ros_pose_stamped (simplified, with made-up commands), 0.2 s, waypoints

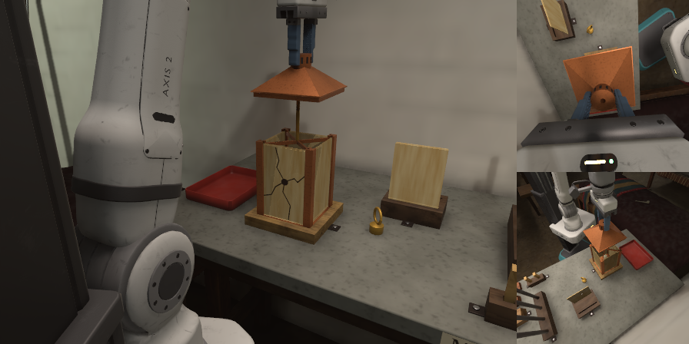R 512 -173 1079, 0 0 -100, -87 50 0, 41. Camera -267 -188 1137, 92 12 -36, 13 -99 -1
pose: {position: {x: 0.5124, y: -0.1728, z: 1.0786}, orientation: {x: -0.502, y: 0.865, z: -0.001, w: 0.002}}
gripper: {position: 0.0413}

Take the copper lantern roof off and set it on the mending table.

pose: {position: {x: 0.4967, y: -0.2065, z: 1.0933}, orientation: {x: -0.502, y: 0.865, z: -0.001, w: 0.002}}
gripper: {position: 0.0315}
